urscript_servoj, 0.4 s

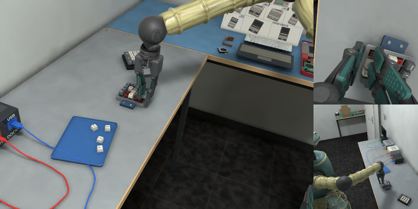R joints 124 38 52 103 -67 -71 -46, 751 -188 56, 1 0 -100, 99 13 1, 20. Torso joints 483. Camera 339 600 670, 34 -73 -60, -87 -48 10
servoj([2.1697, 0.6713, 0.9044, 1.7934, -1.1749, -1.2333, -0.8053])
rq_move(210)
set_torso([0.483])

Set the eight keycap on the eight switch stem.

servoj([2.1485, 0.5859, 0.9663, 1.7711, -1.1320, -1.2525, -0.8797])
set_torso([0.485])
